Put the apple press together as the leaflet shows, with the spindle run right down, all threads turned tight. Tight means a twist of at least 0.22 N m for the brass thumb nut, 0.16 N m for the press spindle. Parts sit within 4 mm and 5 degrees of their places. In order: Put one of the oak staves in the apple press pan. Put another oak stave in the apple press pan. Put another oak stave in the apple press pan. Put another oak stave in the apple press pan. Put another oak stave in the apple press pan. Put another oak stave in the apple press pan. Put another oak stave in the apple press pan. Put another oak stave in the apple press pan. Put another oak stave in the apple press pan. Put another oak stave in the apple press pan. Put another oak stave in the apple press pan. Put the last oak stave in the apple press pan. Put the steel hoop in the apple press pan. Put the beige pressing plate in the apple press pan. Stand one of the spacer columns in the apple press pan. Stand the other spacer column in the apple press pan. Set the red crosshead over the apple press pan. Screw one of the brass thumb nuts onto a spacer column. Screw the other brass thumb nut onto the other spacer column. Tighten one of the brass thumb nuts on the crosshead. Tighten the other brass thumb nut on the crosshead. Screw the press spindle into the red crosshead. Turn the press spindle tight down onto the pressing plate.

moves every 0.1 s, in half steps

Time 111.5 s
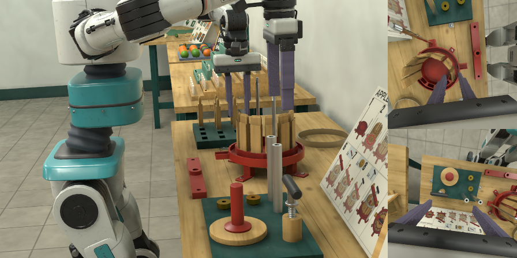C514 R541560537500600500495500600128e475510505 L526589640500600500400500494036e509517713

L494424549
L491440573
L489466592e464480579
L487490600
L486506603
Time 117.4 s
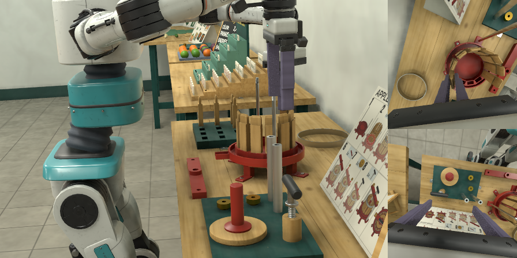C514 R541560538500600500495500600128e475510505 L561591650500600500417500445015e511519706

hold
hold
L499506498
L497512499
L498516501
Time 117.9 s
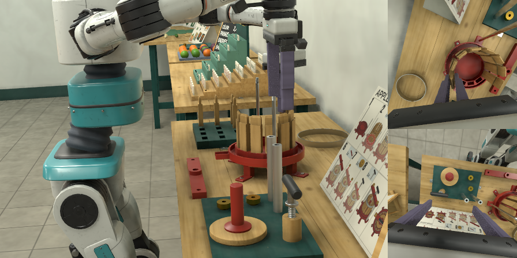C514 R541560537500600500495500600128e475510505 L561593650500600500416500445015e511520706

L501516502
L500522500
L499526498
L500524500
L500518500
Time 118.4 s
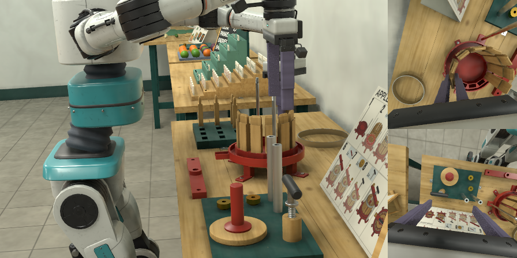C514 R541560537500600500495500600128e475510505 L561599650500600500416500445015e511523706

L500510500
hold
hold
L500502500500500500521
hold
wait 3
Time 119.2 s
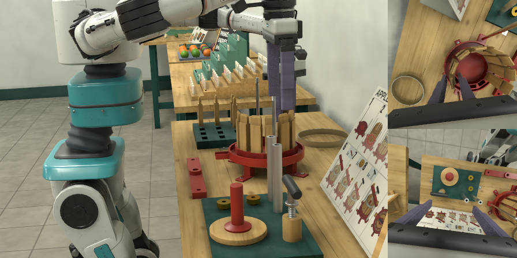C514 R541560537500600500495500600128e475510505 L561600650500600500416500445036e511524706

hold
L500492500
L500480500
L501460502
L499436503
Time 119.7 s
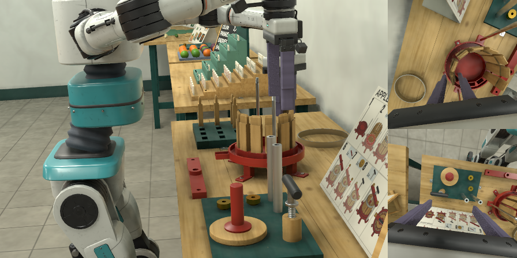C514 R541560537500600500495500600128e475510505 L561594651500600500416500445036e511522706

L497416509500502500500
L492406520500504500500
L487406535501506502500
L482412548501508502500
L475428564499512503500
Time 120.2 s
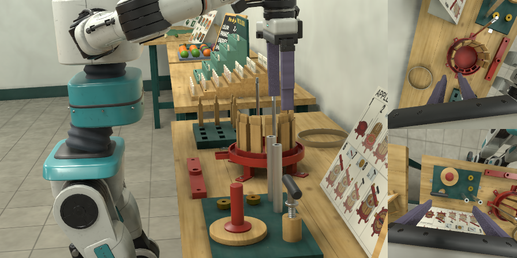C514 R541560537500600500495500600128e475510505 L558569660500600500413500450036e508509714

L471446579499514503500
L466468590501516502500
L465490595500516500500
L465510595501516502500
L465522595501516502500
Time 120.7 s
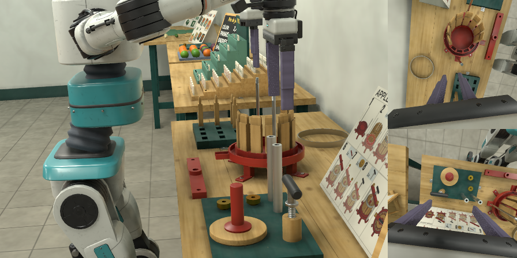C514 R541560538500600500495500600128e475510505 L549564682500600500407500462036e498508736

L465532593501516502500e448514570
L467538591501516502500
L468542589501516502500
L467548587501514502500
L468548586501514502500
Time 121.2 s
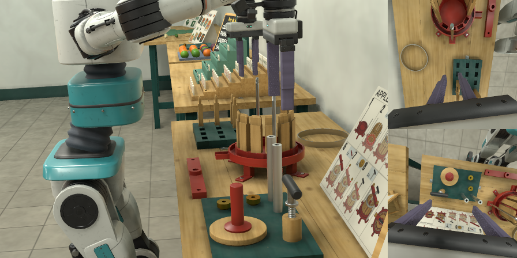C514 R541560537500600500495500600128e475510505 L539576710500600500402500478036e482514755

L468548586500516500500
L470552585500514500500
L470556582501514502500
L474566573501512502500
L478578560500510500500
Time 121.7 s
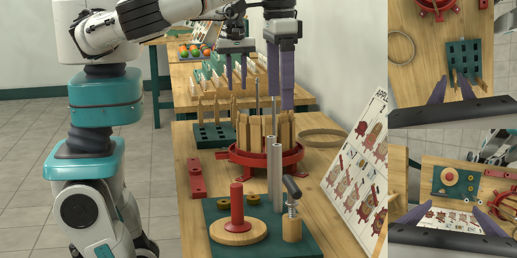C514 R541560537500600500495500600128e475510505 L531593732500600500400500492036e466521765

L484582542500508500500
L493578522
L497564507e506508498
L500544500
L502524499
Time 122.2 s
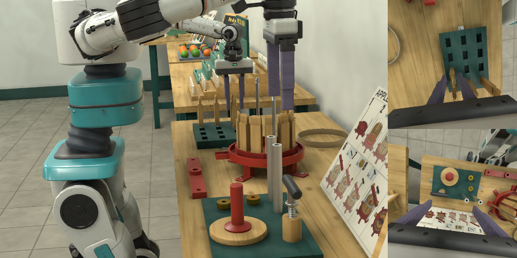C514 R541560537500600500495500600128e475510505 L530610736499600500400499494036e463525766

hold
hold
hold
L500500500500500500464
hold
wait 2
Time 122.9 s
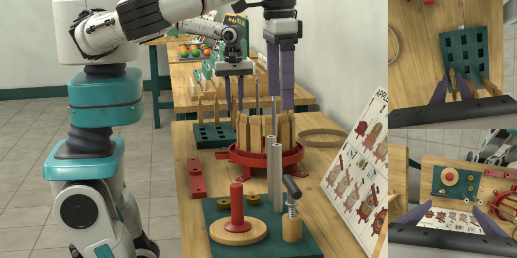C514 R541560537500600500495500600128e475510505 L530610736500600500400500494019e463526766

hold
hold
L500492500
L500480500
L499466491
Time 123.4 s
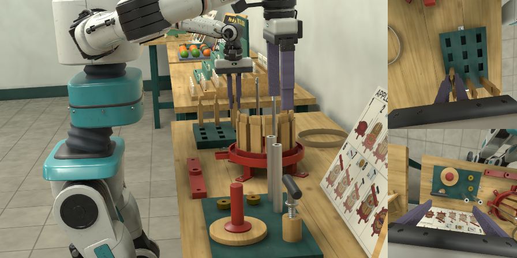C514 R541560537500600500495500600128e475510505 L530608736499600500400499494015e463525766

L501454476500504500500
L501456454500508500500
L498468436500512500500
L499478419500514500500
L499482407500516500500
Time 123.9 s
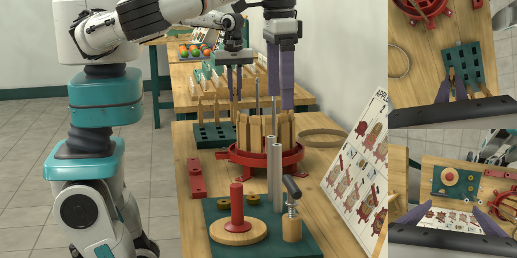C514 R541560537500600500495500600128e475510505 L530599722500600501400500503015e468523764

L499484400498516501500
L499484397498516501500e556492468
L499484397500518500500e560486460
L499484397500518500500
L499482397498518501500
